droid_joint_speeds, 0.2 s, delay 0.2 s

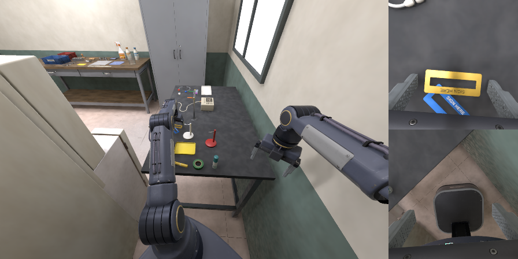R joints -39 35 -3 76 -15 82 41, 445 21 226, 0 0 -100, 0 -100 0, 110. L joints 39 55 -10 37 -2 60 -19, 550 668 20, 24 13 -96, 44 -90 -1, 100. Torso joints 491. Camera 38 56 663, 57 48 -66, 64 -77 0

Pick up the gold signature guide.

[0.00, 0.00, 0.00, 0.00, 0.00, 0.00, 0.00, 0.00, 0.01, 0.02, 0.00, -0.01, 0.00, -0.01, 0.00, 0.09, 0.000]
